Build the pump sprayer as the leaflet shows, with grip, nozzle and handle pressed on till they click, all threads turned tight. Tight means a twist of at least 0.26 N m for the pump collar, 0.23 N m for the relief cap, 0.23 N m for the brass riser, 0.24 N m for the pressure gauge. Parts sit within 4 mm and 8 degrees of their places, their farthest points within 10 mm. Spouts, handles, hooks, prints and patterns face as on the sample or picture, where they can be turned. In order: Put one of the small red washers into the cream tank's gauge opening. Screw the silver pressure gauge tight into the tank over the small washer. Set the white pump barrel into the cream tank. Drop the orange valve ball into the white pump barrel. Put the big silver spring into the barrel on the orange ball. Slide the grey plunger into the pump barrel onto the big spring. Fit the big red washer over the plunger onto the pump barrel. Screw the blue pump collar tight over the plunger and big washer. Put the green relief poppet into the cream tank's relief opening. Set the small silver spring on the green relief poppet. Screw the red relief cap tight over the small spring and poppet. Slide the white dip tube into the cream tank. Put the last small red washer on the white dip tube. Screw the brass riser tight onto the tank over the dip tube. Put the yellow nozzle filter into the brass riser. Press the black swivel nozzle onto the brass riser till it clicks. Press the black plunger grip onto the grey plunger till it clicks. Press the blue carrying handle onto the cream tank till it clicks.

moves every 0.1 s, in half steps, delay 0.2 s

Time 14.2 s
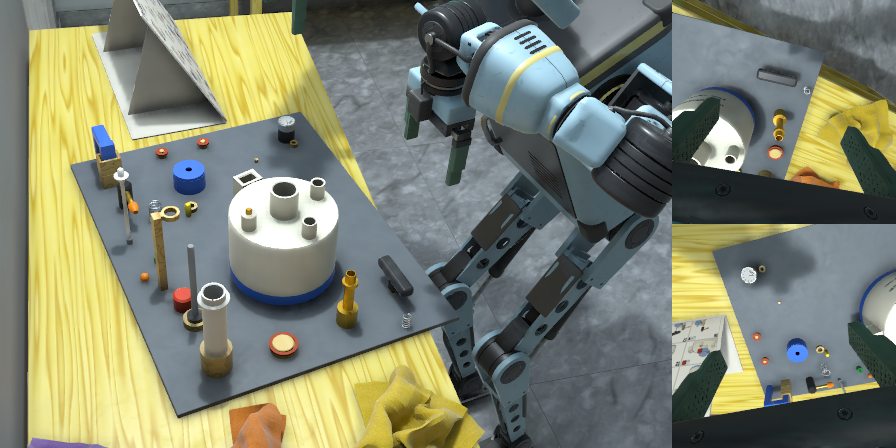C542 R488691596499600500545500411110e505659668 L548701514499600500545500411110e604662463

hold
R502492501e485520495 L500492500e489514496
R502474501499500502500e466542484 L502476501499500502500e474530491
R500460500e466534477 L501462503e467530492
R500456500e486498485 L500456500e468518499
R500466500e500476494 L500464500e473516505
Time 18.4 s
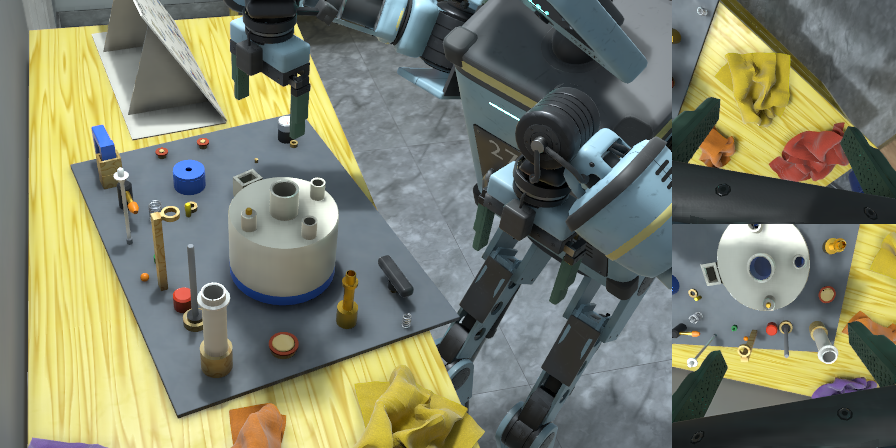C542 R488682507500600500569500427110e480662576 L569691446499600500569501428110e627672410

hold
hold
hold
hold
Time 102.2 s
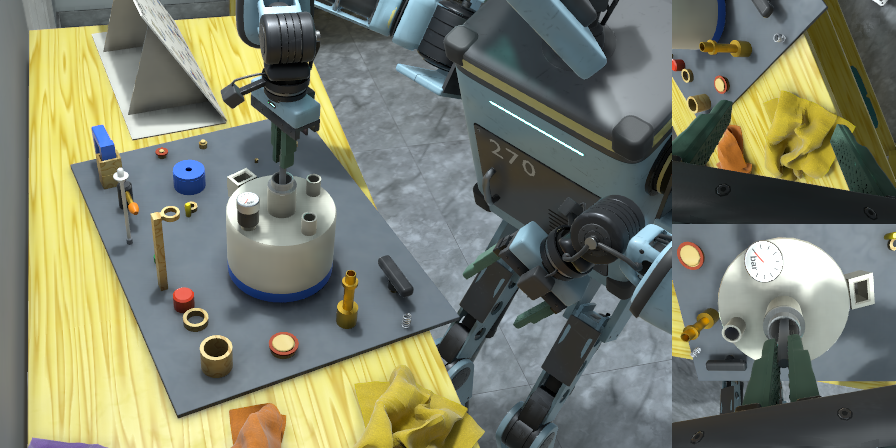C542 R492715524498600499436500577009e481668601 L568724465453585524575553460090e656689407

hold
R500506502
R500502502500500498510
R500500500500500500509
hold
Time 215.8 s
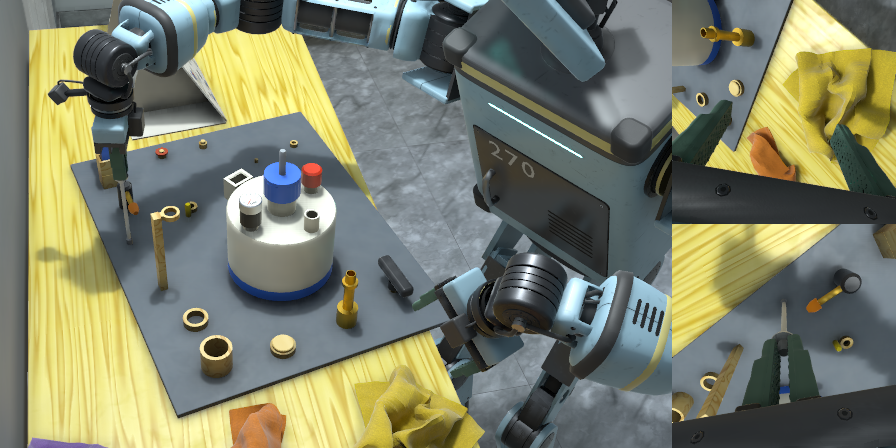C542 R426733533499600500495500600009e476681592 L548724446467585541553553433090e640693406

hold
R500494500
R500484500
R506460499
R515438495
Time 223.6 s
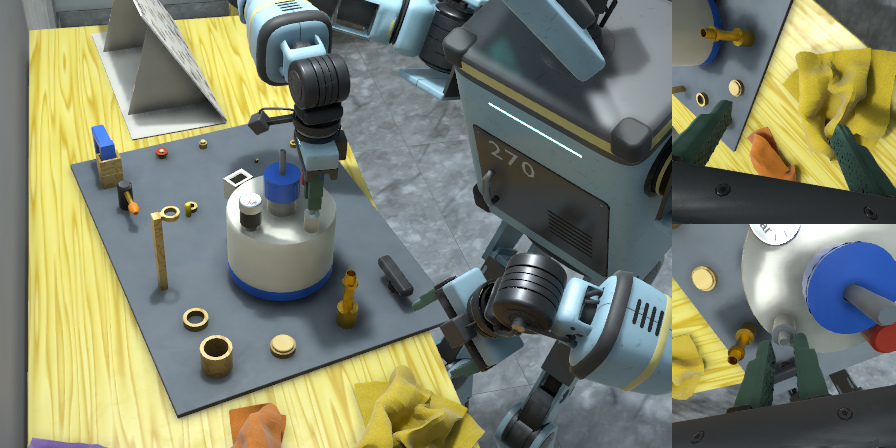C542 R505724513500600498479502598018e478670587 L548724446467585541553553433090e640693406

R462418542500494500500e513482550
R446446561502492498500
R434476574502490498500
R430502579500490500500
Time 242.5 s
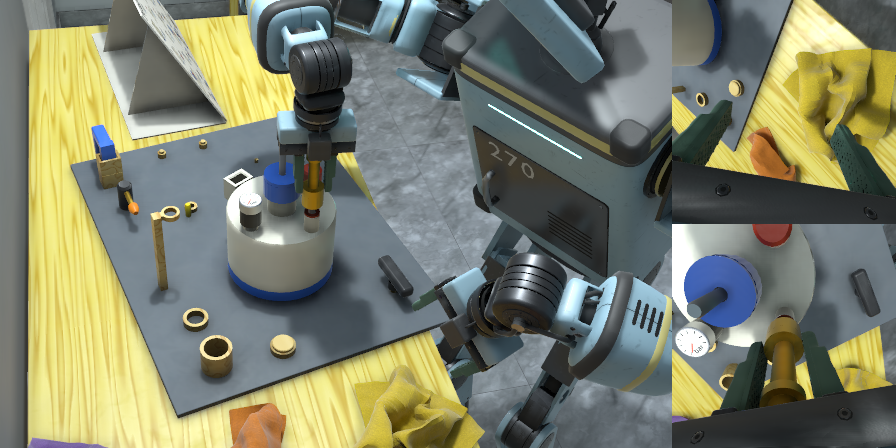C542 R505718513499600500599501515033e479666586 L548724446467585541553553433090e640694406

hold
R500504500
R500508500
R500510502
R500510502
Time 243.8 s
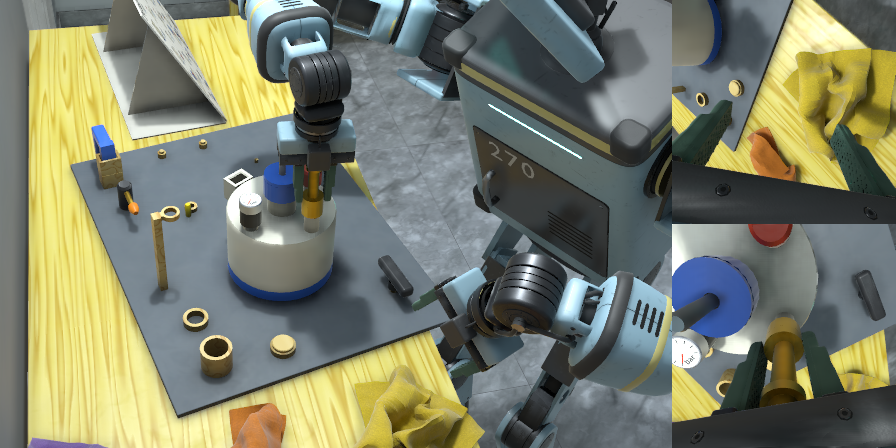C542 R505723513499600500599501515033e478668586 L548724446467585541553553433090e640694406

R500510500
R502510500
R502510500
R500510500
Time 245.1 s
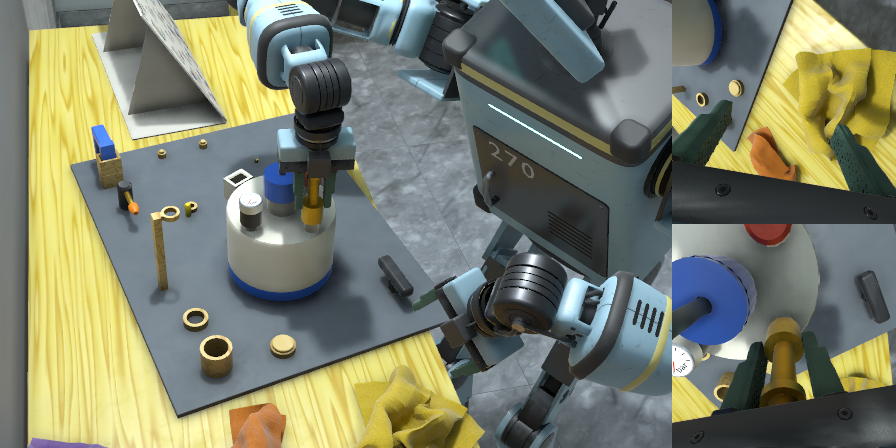C542 R505726513499600500599501515033e478670585 L548724446467585541553553433090e640694406

R500504500500608500500e502490500 L446514553509500507500
R500506500500610500500 L433518568509500509500
R500506500500608500500e502490502 L428520573511500509500
R500506500500608500500 L426522577511500509500
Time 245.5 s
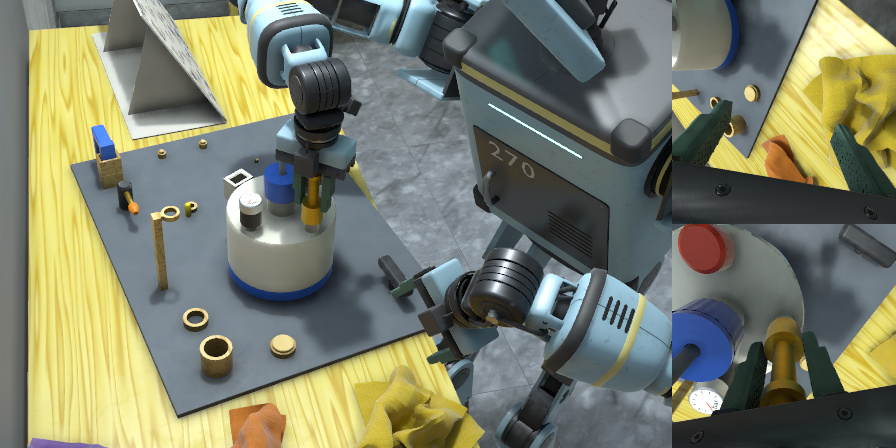C542 R505727513499600500588501453033e478669586 L539726455463582545551558436090e633696407

R500506500500608500500e502490500 L424522577511500509500e429524525
R500506500500608500500 L422520577513500511500e431524529
R500506500500608500500 L424520575513500511500
R500506500500608500500e502492502 L426520573511500509500
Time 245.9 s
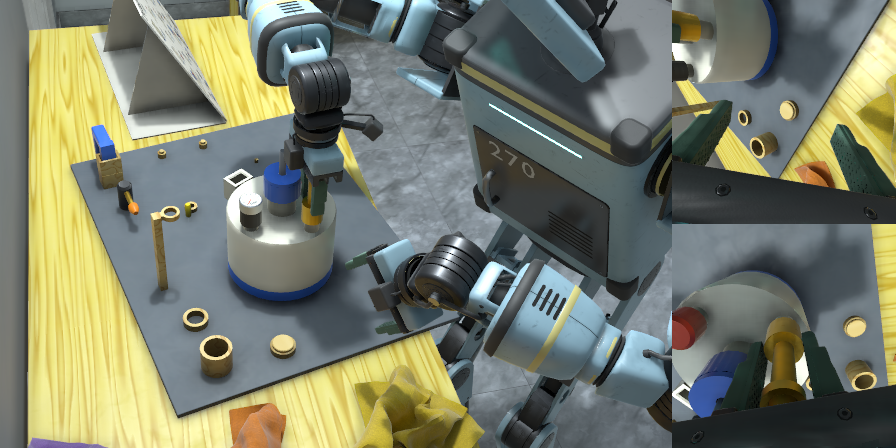C542 R505727513499600500525500403033e479666586 L522731472458575552546567441090e618701412

R500506500500608500500 L424520575511498509500
R500506500500608500500e504486500 L426524575511498511500
R500506500500608500500 L433532570509500509500
R500506500500608502500 L442538558507500507500
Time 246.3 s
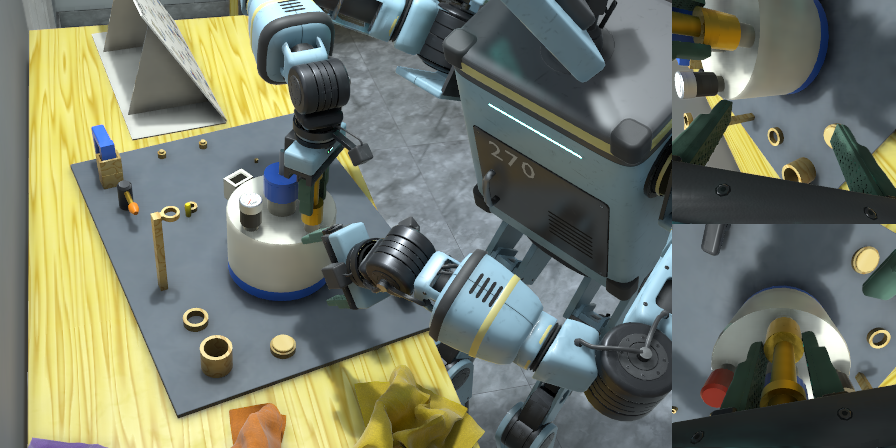C542 R505727513499600500446500416033e479664586 L506735489453566558541575448090e602708421

R500506500500608502500e504488498 L460540540
R500506500500608500500 L477536524502500502500e484516520
R500506500500610500500 L489526513
R500506500500608502500e504486498 L493518507
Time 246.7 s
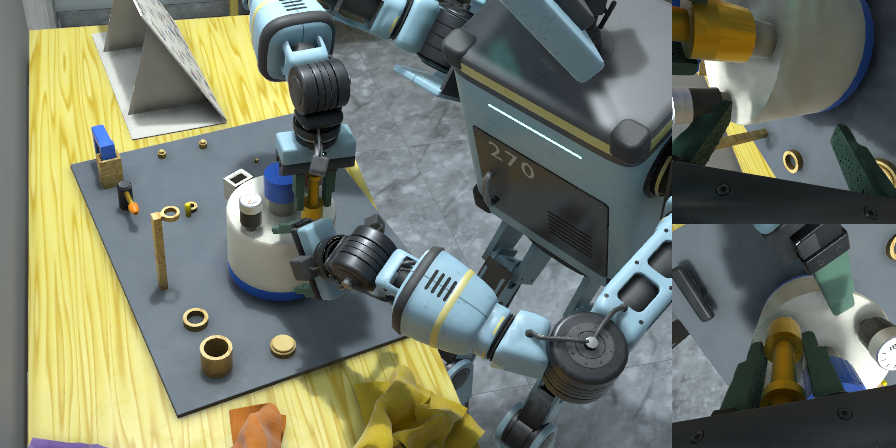C542 R505727513499600500402499482033e480661586 L495743500451562561538579451090e592715432

R500506500500608500500 L496512502
R500506500500610500500e506484497 L498504500
R500506500500608500500
R500506500500608500500
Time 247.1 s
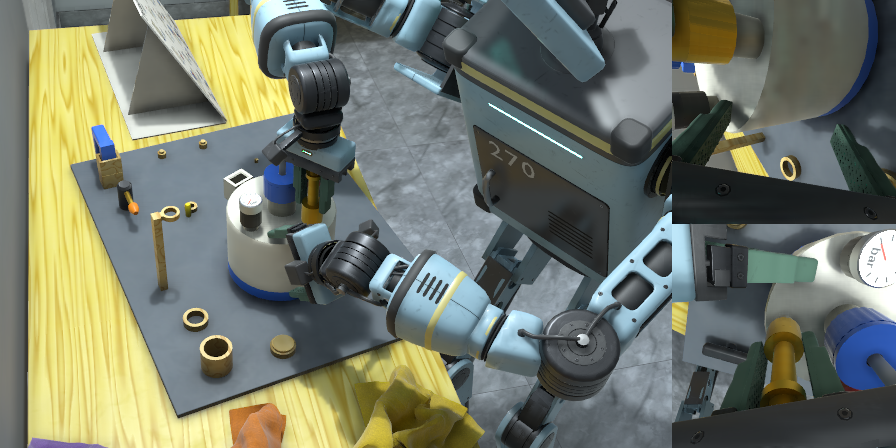C542 R505727513499600500420500560033e481659586 L494747501451561562538579452090e590716434

R500506500500608500500e509482495
R500504500500608500500
R500504500500606500500e498504498
R500502500500606500500
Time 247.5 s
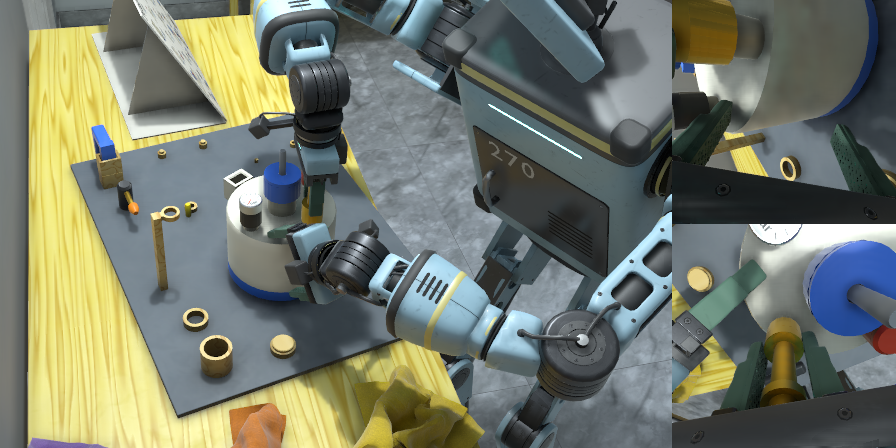C542 R505727513499600500489500599033e483655585 L494747502451561562538579452090e590716434

R500500500500606500500
R500500500500602500510
R500498500500568500507
hold
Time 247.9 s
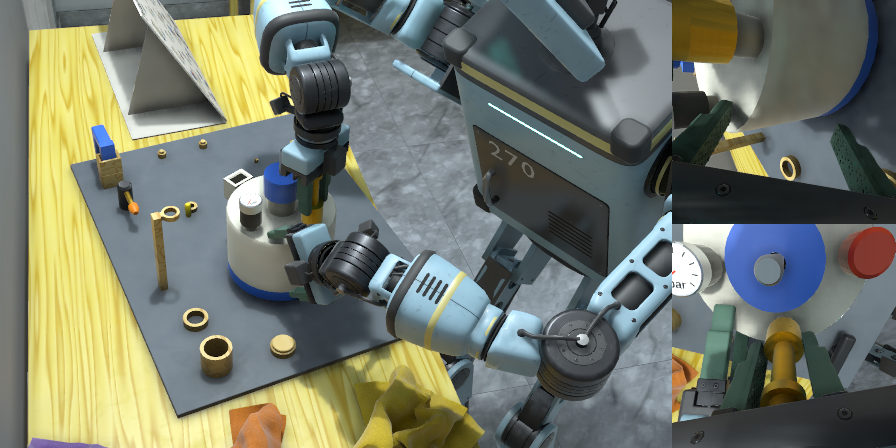C542 R505727513499600500564501577033e483654585 L494747501451561562538579452090e590716434

hold
R500500500500494500500
R500500500500458500500e492522501
R500502500500416500500
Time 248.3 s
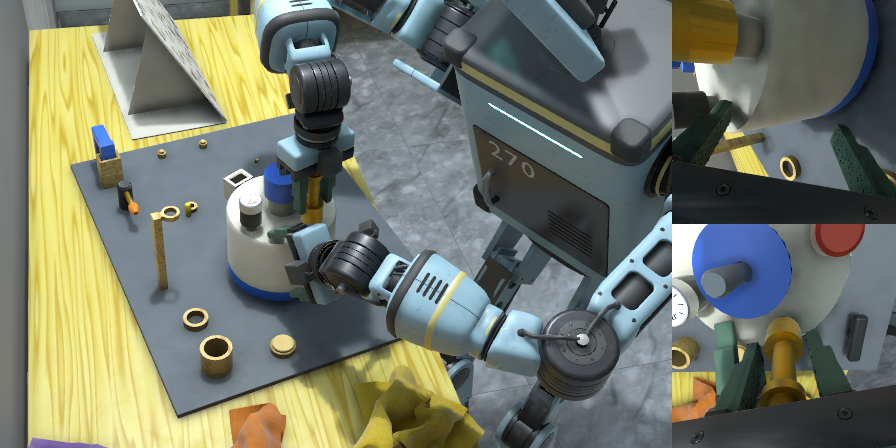C542 R505727513499600500578501563040e483653585 L494747502451561562538579452090e590716434

R498502500500396500500
R500500500500390500500
R500500500502390500500e494512499
R500500500500390500500
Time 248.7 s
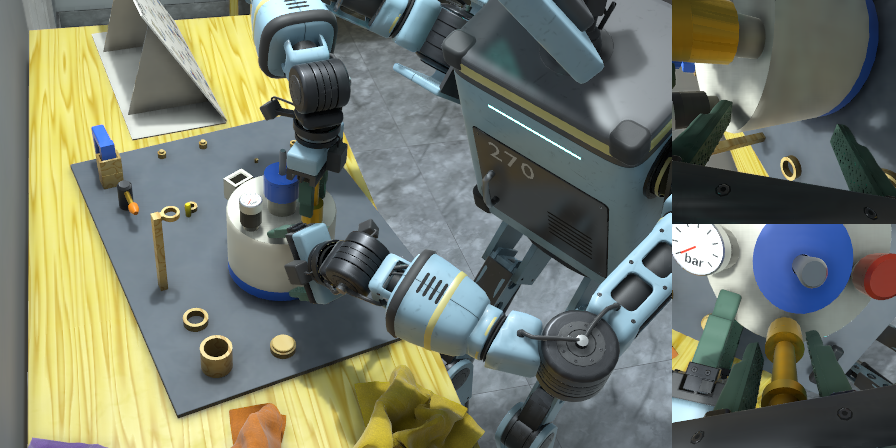C542 R505727513499600500526501597040e481658586 L494746502451561562538579452090e590716434

R500500500500390500500
R500502500500390500500e496512500
R500500500500390500500
R500500500500390500500
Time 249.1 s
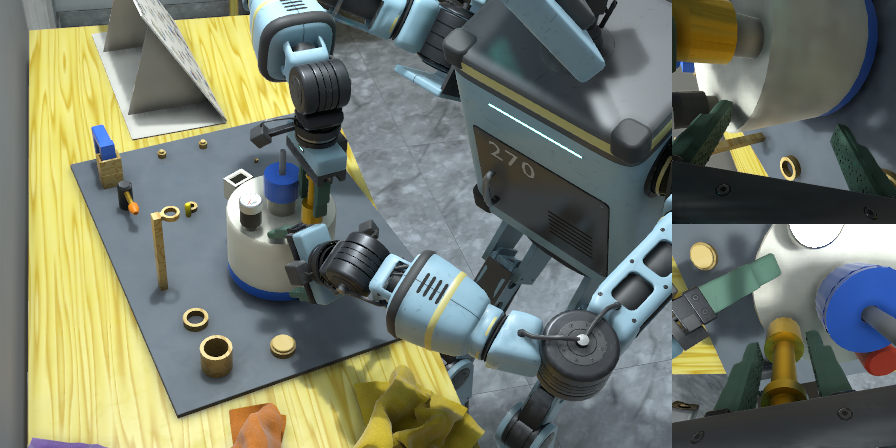C542 R505727513499600500446500584040e480662586 L494747501451562562538579452090e590716434

R500502500500390500500e498508500
R500500500500390500500
R500498500500392500500
R500500500500392500500
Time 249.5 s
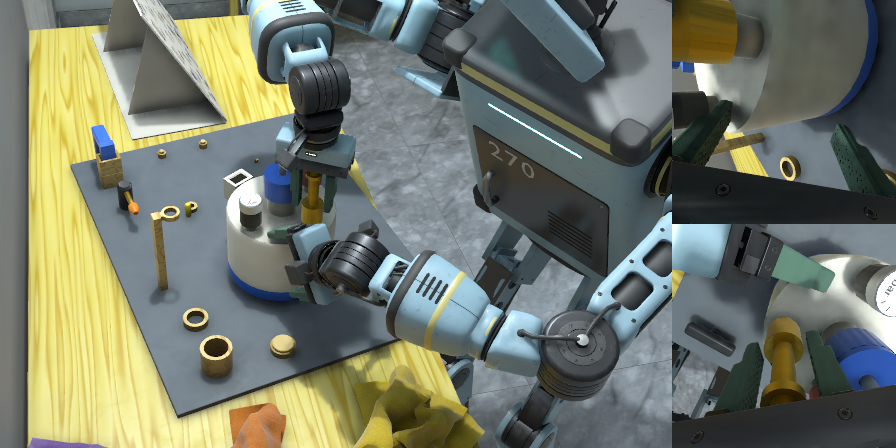C542 R505727513499600500401499515040e479664586 L494747502451562562538579452090e590716434

R500502500502390500500e496510500
R500502500502390500500
R500498500500388500500e498508502
R500500500500390498500
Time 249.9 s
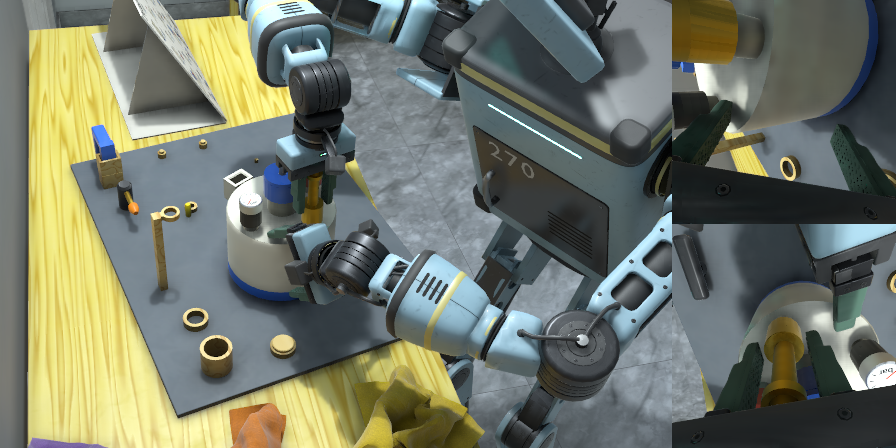C542 R505727513499600500422499438040e478667586 L494747502451562562538579452090e590716434

R500500500500390500500e498508500
R500500500500392500500
R500500500500390500500
R500502500502390500500e498508496
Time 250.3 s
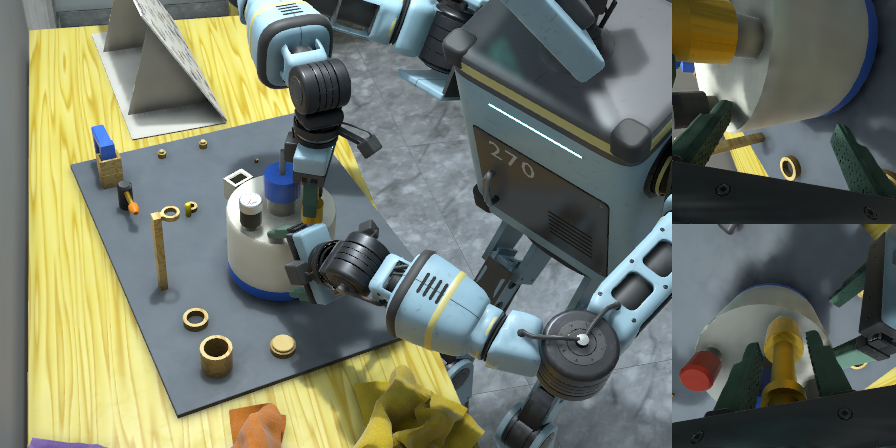C542 R505727513499600499494499400040e478669586 L494746501451562561538579452090e590716434

R500500500502390500500
R500500500500390500500
R500500500500392498500e498508502
R500500500500390500500
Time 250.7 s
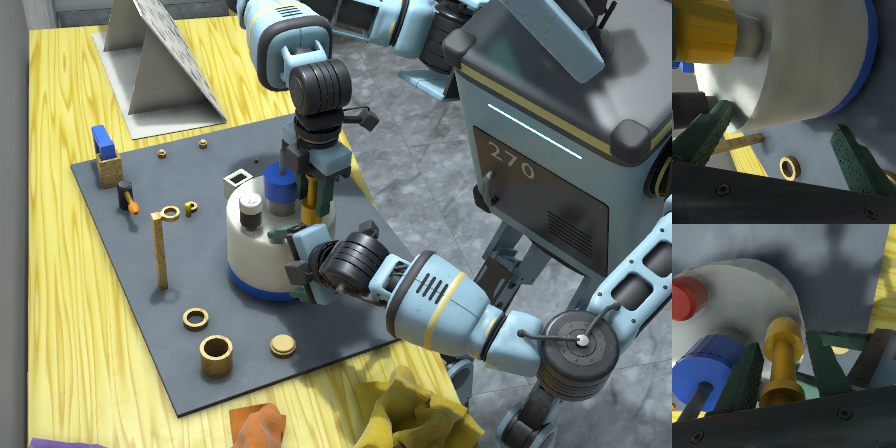C542 R505727513499600500570501428040e477671585 L494747502451561562538579452090e590716434

R500500500500390500500
R500502500502394500500e498504498
R500500500500432500500
R500500500500474500500
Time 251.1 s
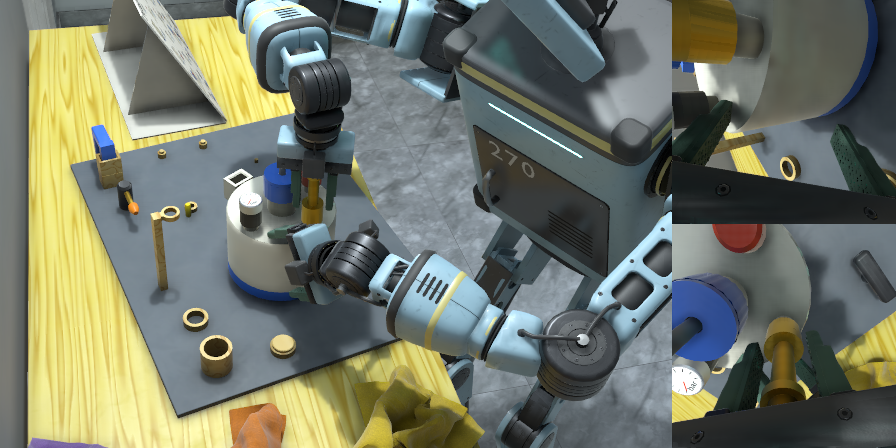C542 R505727513499600500600501503040e477674585 L494747501451561562538579452090e590716434

hold
R500500500500500500488
hold
hold
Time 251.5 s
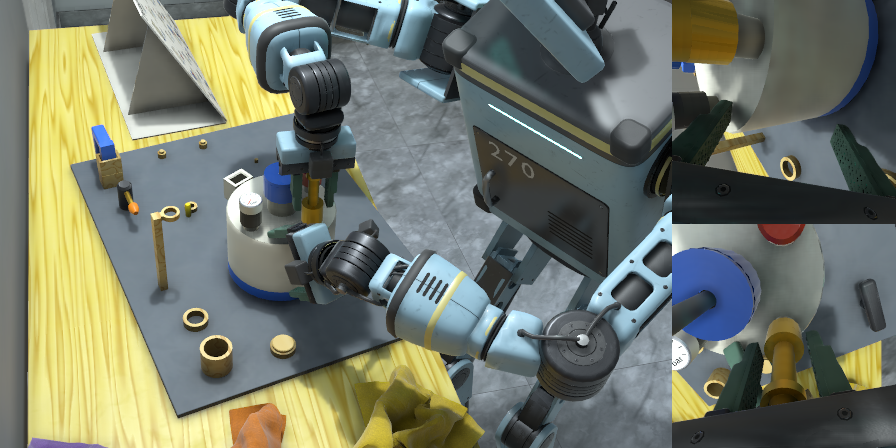C542 R505727513499600500597501524038e477674585 L494747502451561562538579452090e590716434

R500500500500500500492
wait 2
R500502500500548500500 L500508502
R500502500500594500500 L498516504
R500504500500608500500e500490500
R500506500500608500500
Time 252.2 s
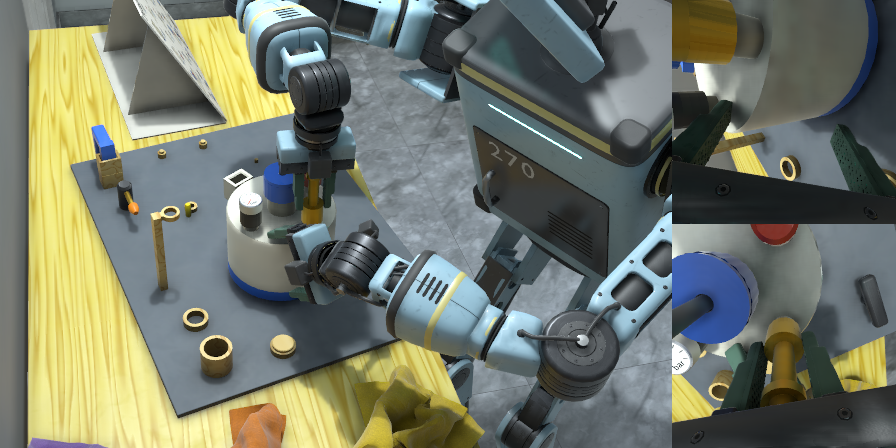C542 R505727513499600500600501510032e477674585 L494747502451561562538579452090e590717434

R500506500500610500500
R500506500500610500500e504492500
R500506500500612500500
R500506500500610500500
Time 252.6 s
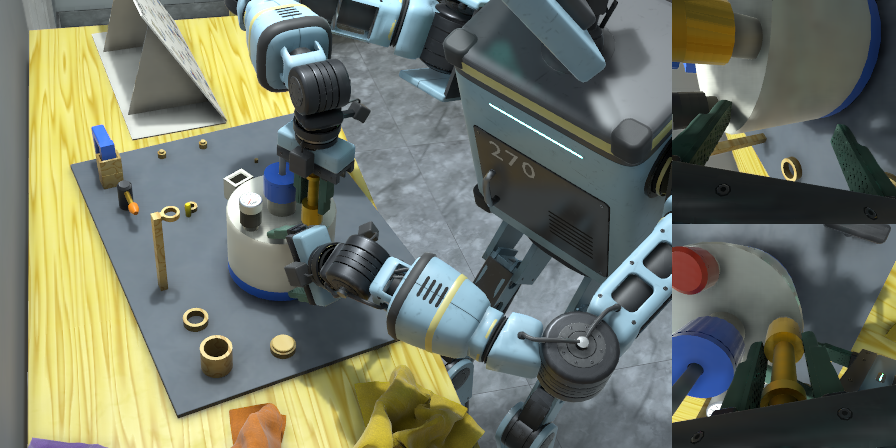C542 R505727513499600500575500434032e477672586 L493747502450560562537580453091e591718434

R500506500500608500500e502492500
R500506500500610500500
R500506500500610500500e504486498
R500506500500610500500
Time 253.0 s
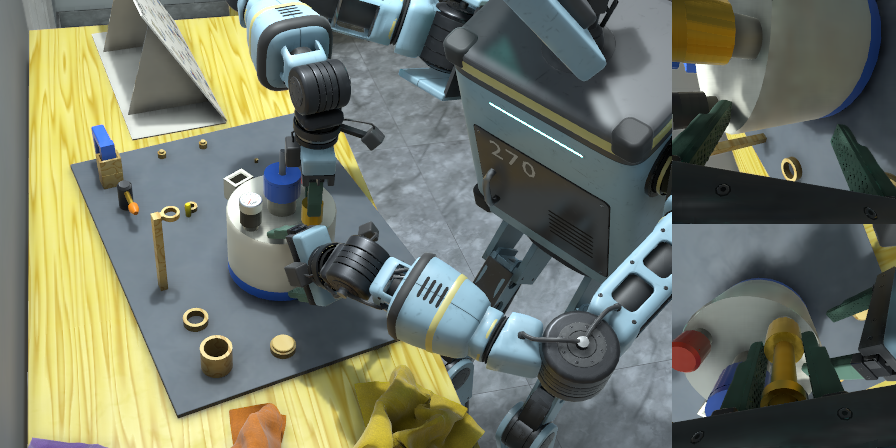C542 R505727513499600500501500400032e478670586 L493747502450560562537580453091e591718434

R500506500500610500500
R500506500500612500500e502490500 L500512500
R500506500500610500500
R500506500500610500500
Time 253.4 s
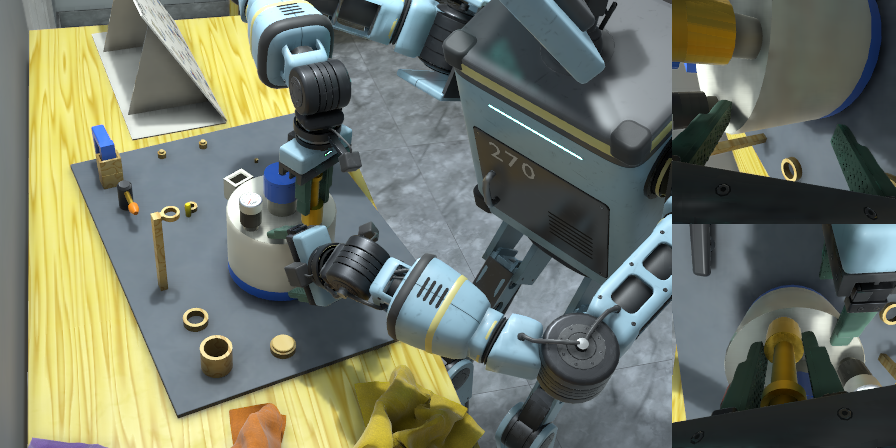C542 R505727513499600500426499433032e478668586 L493747502450560563537580453091e591718434

R500506500500610500500e504486498
R500506500500608500500
R500506500500610500500
R500506500500610500500e504488498
